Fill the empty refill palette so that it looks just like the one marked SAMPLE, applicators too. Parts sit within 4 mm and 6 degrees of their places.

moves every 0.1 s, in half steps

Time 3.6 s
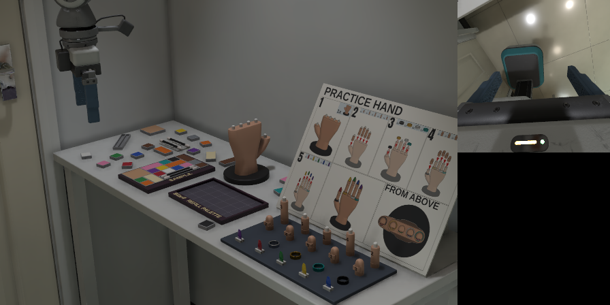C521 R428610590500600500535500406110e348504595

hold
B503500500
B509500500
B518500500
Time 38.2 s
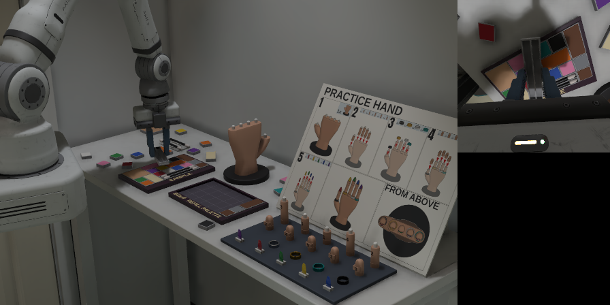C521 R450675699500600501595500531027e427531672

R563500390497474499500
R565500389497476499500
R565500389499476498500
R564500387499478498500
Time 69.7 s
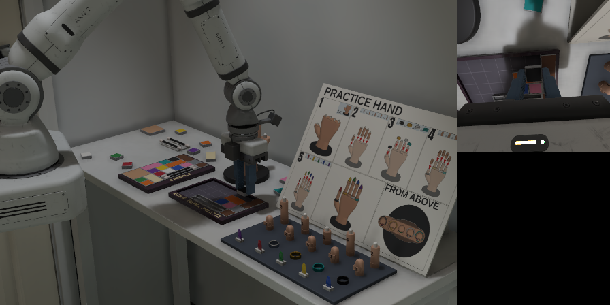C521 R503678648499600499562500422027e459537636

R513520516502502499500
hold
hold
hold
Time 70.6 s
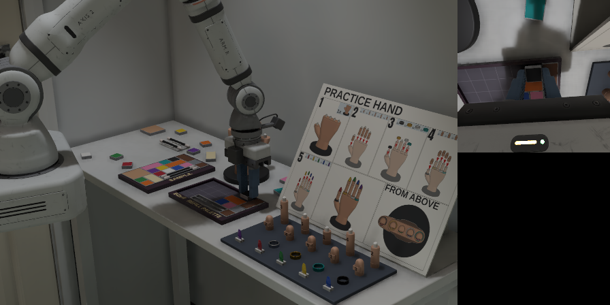C521 R504681649500600500562500421027e462540637

R499512498
R499510498
R501506497
hold
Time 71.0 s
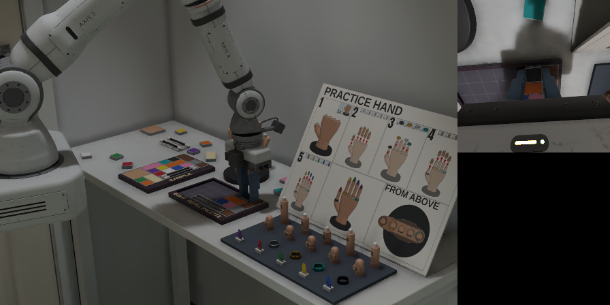C521 R504683648500600500562500421027e463542637

hold
hold
R501500497500500500510
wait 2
R500500500
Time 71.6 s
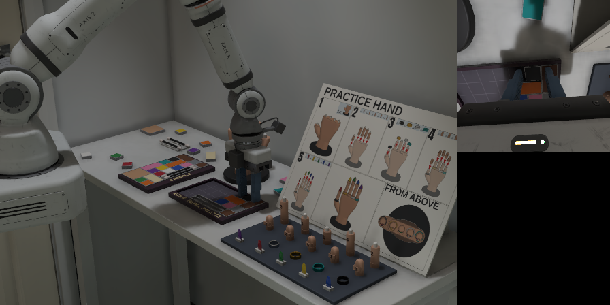C521 R504683648500600500562500421037e463542637

R499492503500498500500
R497480504498494501500
R493470517496480502500
R485470540496460505500
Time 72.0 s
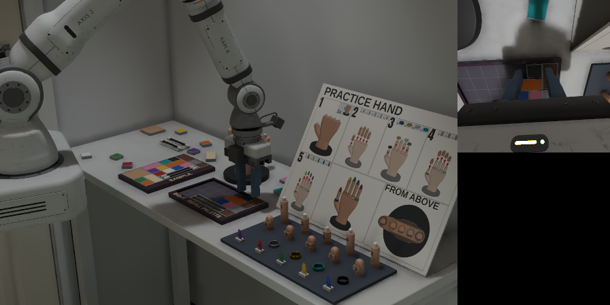C521 R504680649499600499565500424037e461539638

R488474557494442506500
R499482557491430505500
R521486546489426506500
R542486527489426504500
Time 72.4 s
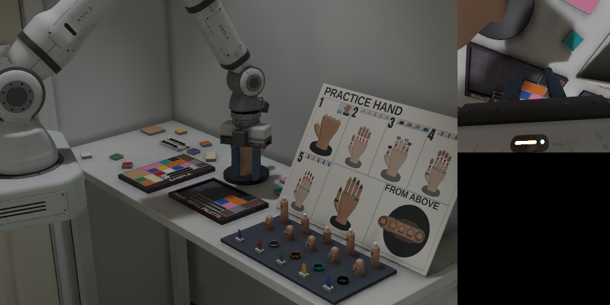C521 R504675661497600492594500466037e458539646

R559488511489426501500
R567490502488426500500
R565504498488428500500
R561524499490434499500
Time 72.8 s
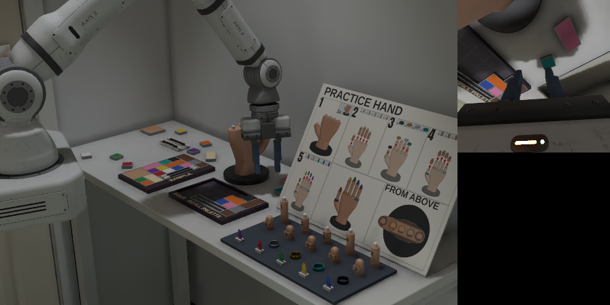C521 R518674662503599483598500520037e461544648

R544538497494450497500
R524536498496472497500
R506524499498490496500
R500512500
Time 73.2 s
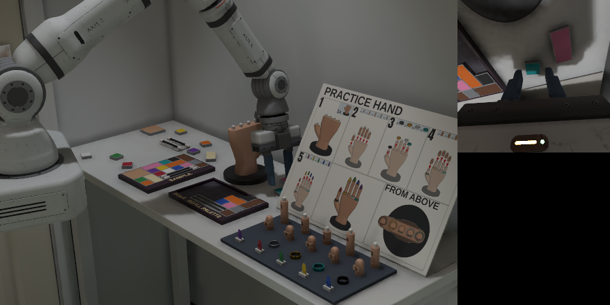C521 R524681661508598481590501543037e465551650

hold
hold
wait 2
R499506498
R499516498
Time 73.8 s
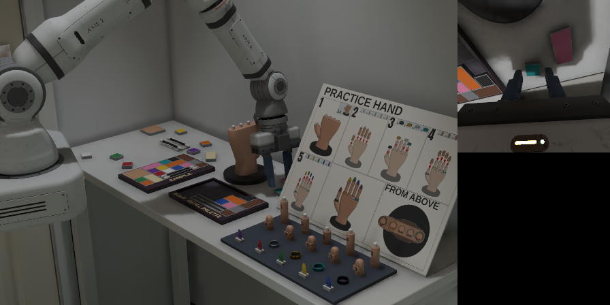C521 R524681661509598481590500543037e465551650

R499518498
R500514500
R500506500
hold
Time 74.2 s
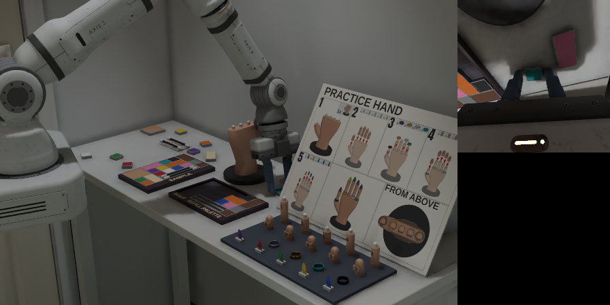C521 R524685661509598481590500543037e466553650

hold
R500500500500500500488
hold
hold
hold
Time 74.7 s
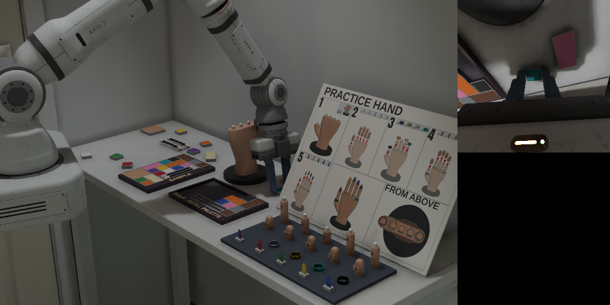C521 R524685661509598481590500543027e466553650

hold
hold
R497490499
R495476498501498502500
R473466492501492502500
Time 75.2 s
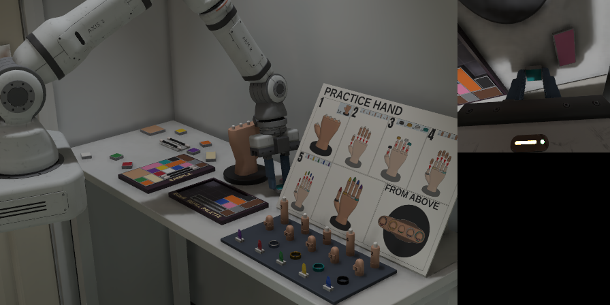C521 R523682661509598481590500544027e465551650

R439464481500482500500
R410472474500474500500
R400488471500472500500
R415506474500478500500
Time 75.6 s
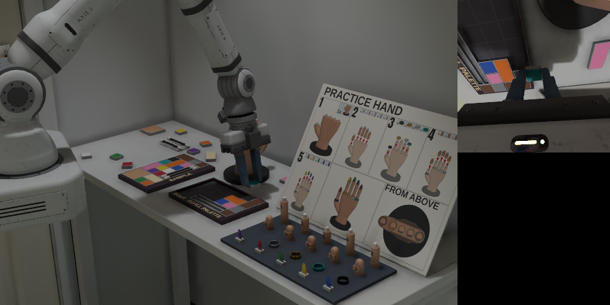C521 R504677656512598483580500559027e457539647

R448516485
R477516495500496500500
R492510498
hold
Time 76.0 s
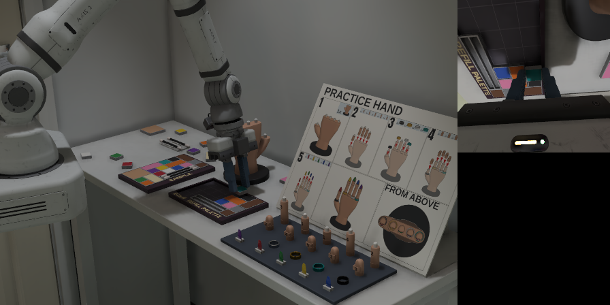C521 R499680654513598484578500562027e456538648

hold
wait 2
R500502500
R502506499500502500500
R502510499
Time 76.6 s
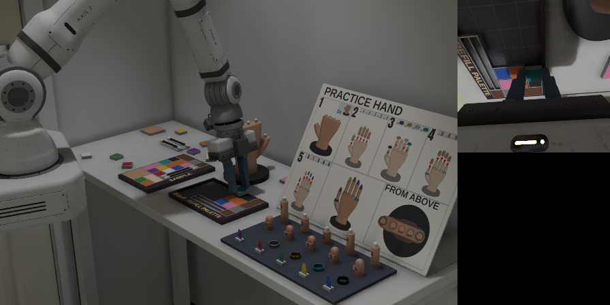C521 R499681654513598484579500562027e456539648

R500510500
R500508500
R502504499
hold
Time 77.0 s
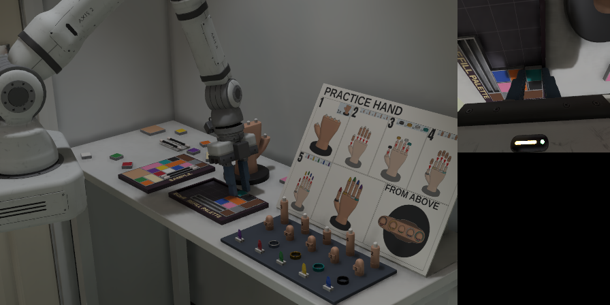C521 R499683654513598484579500561027e457540648

hold
hold
R500500500500500500510
hold
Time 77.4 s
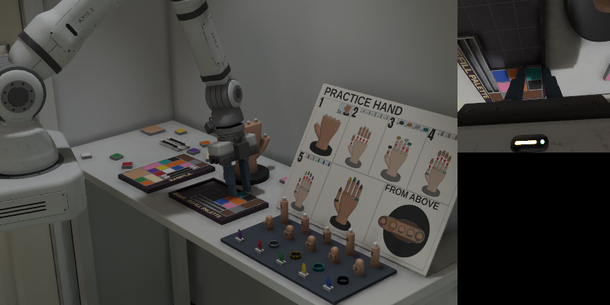C521 R500682654513598484579500561035e457540648

hold
hold
R499492498
R497480499
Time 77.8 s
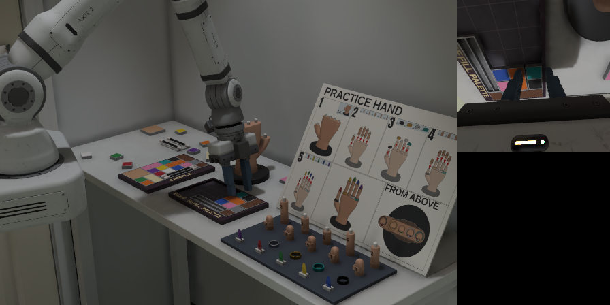C521 R500681654513598484579500561037e457540648

R478468505501502502500
R445464512
R415472519501504502500
R395486525504506503500
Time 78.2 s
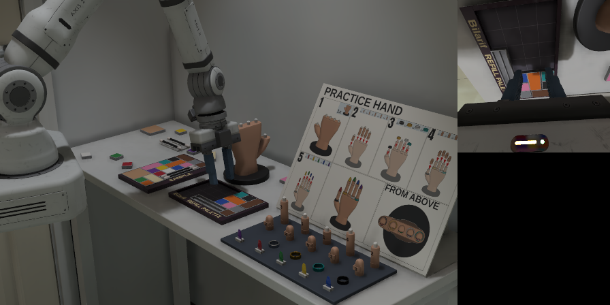C521 R489675656512598484580500560037e449532649

R389496534505508504500
R388500545505510504500
R391500555505510504500
R394502560505510504500
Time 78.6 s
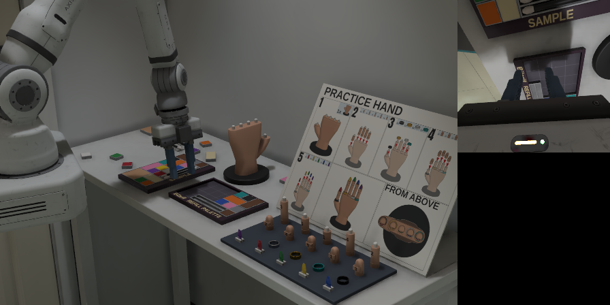C521 R463675668508599487584500554037e439528657

R397502566505510504500
R399502569505510504500
R401502573506512503500
R401502573507512505500
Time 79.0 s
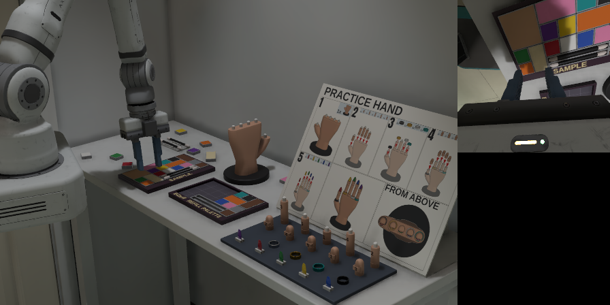C521 R442675683506599490588500547037e426527667

R403502573507512505500
R404502575507510505500
R404502578506510503500
R406500581506512503500
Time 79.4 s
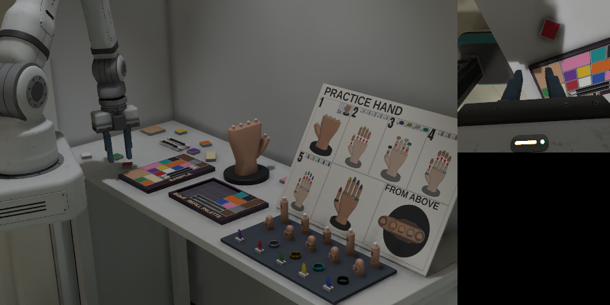C521 R422675699503600494592499540037e412527676

R409500584507510505500
R415502586507510505500
R421502593506510503500
R428502601504508503500
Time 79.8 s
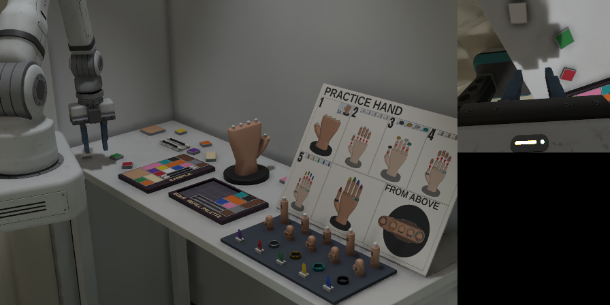C521 R404675718501600498594499533037e399530683

R438508600504506503500
R452518590504506503500
R468526566504504503500
R483528535
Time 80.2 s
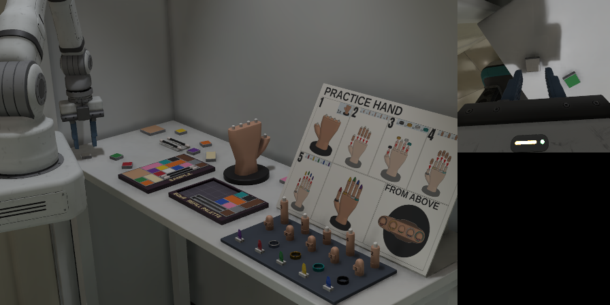C521 R395679734500600499596500530037e392537691

R495522512
hold
R500502500
hold
hold
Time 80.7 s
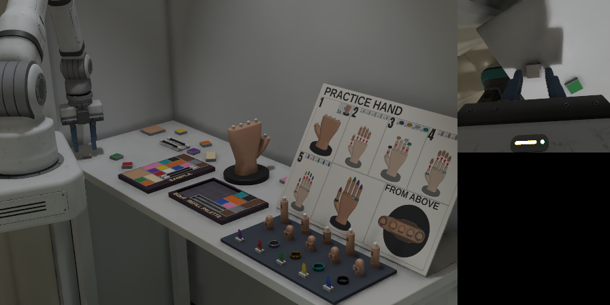C521 R395681735500600500596500530037e392540693

hold
R501508497
R503514496
R501516497
R499514498
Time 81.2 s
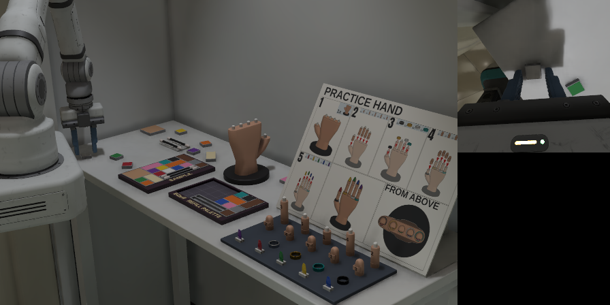C521 R395684734500600500596500530037e392541694

hold
R500502500
hold
hold
R500500500500500500488
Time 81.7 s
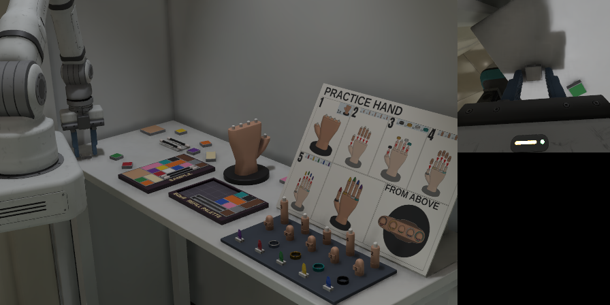C521 R395685734500600500596500530037e392542694

hold
hold
hold
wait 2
R502492499500502500500
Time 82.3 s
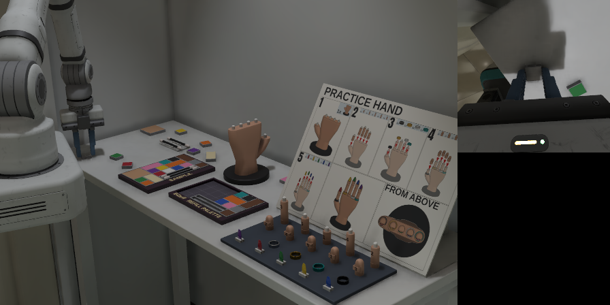C521 R395685734500600500596500530027e392542695

R502478499
R514464488500506500500
R535454467500512500500
R558460448500518500500
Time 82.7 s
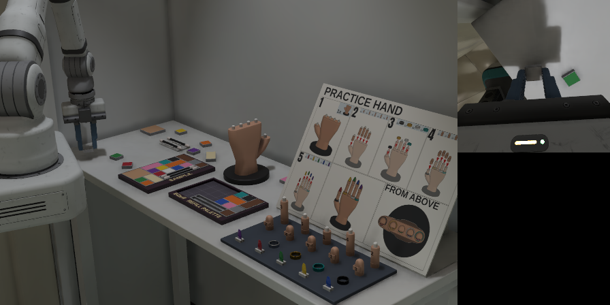C521 R399678731500600500597500525027e394536689

R576478431500524500500
R585492422500528500500
R587498418500532500500
R589500417500536500500
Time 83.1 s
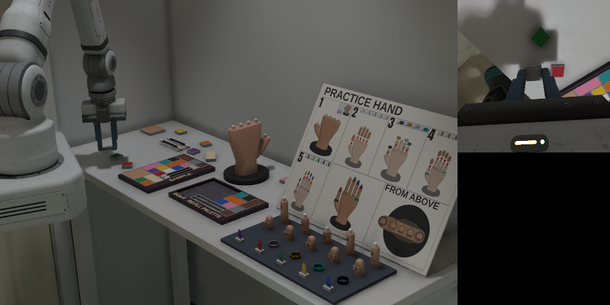C521 R416675715499600501600501505027e406530681

R590500419499538498500
R588500420497538499500
R588500420497540499500
R588500420499540498500
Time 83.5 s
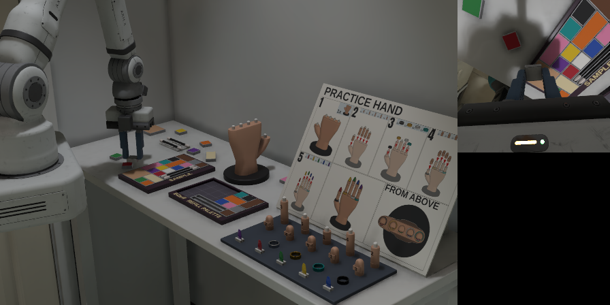C521 R432675700499600500598501480027e420528673

R589500417500540500500
R590500419500540500500
R590500419499540498500
R588500420499538498500
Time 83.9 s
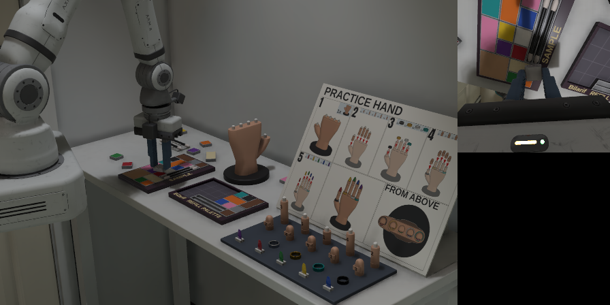C521 R451675682499600501588501452027e434527661

R590500419499536498500
R590502419497534499500
R590502419497532499500
R586504423500526500500
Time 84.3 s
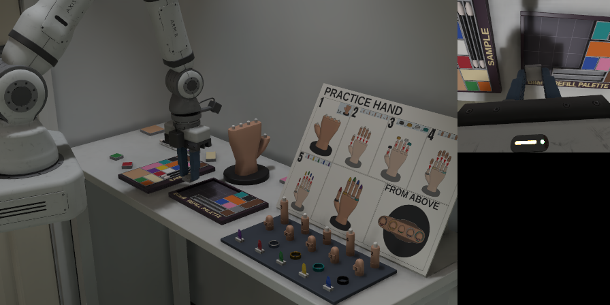C521 R472675662499600500570501429027e445529648

R578512430500520500500
R556522449499514498500
R529526475499508498500
R511522492
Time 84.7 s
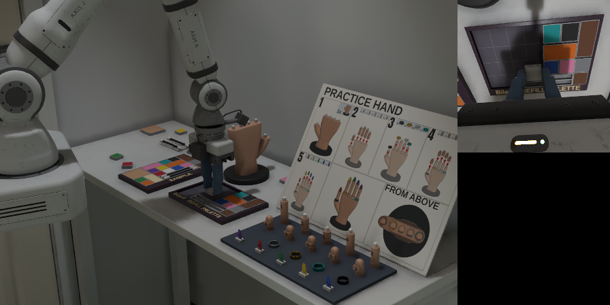C521 R484679651499600501562501422027e454533640

hold
hold
hold
hold
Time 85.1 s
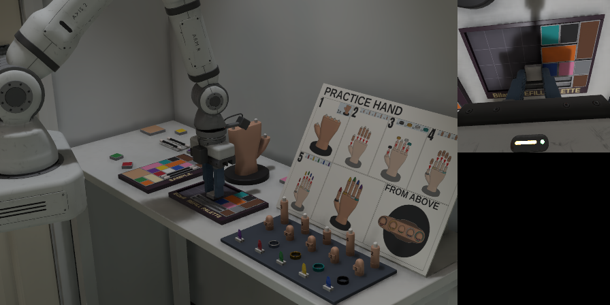C521 R484681651500600501562501421027e455534640

hold
hold
R501504502
R501508502
R500512500
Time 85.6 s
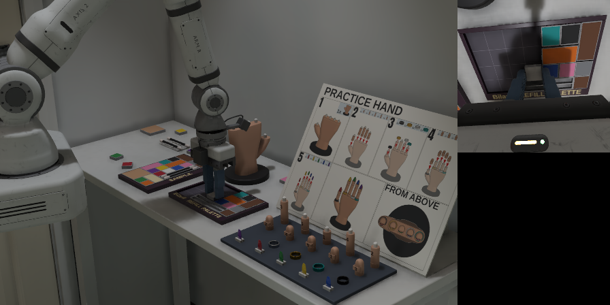C521 R484682651500600501562501421027e456535641

R499508498
R500506496
hold
hold
